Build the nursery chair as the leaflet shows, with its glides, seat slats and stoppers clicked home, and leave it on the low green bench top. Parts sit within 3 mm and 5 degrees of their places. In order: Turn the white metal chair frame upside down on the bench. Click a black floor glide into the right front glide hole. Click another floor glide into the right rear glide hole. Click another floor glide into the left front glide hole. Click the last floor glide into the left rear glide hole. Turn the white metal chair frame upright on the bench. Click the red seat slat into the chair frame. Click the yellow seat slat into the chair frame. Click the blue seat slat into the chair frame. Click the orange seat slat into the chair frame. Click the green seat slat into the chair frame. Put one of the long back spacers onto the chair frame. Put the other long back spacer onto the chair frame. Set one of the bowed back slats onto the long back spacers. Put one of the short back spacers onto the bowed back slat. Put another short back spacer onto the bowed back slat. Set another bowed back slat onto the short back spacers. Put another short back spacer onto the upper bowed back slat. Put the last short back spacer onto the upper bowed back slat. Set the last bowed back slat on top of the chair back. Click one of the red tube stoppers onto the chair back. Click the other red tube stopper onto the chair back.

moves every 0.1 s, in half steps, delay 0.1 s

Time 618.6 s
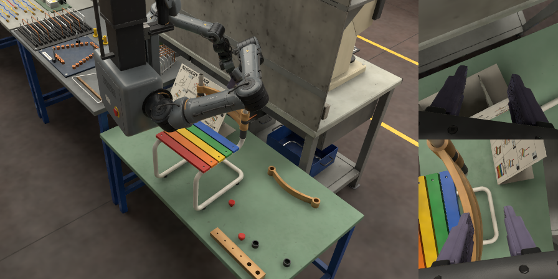C541 R535775664468588535574500567047e538716567 L539819740537593503513499401055e443735752

R608490539509508508500
R611512524509510508500
R609534508509512508500
R600554488510512506500
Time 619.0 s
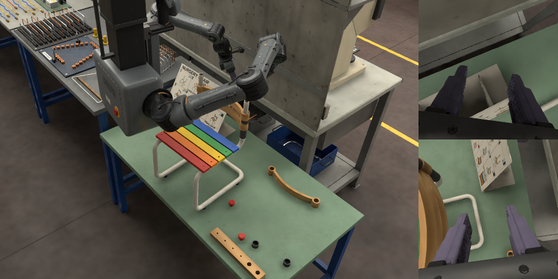C541 R559774671464583543578502562047e539718577 L539819740537593504513499401055e443735752

R588568471510512506500
R573582457507514507500
R561586449506514506500
R550590441505512503500
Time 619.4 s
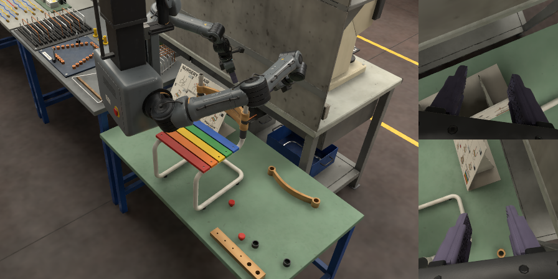C541 R577790664464578551584503554047e543729574 L539819740537593503513499401055e443735752

R541590436505512503500
R533590431503512502500
R525590428503512502500
R519590426503510502500
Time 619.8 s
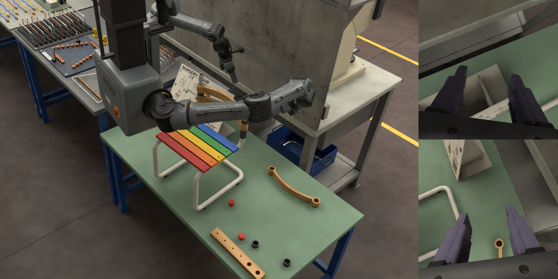C541 R586810650467575557588503547047e545741563 L539819740537593503513499401055e443735752

R514588423503510502500
R510586421503512502500
R506584421503512502500
R501582417502510501500
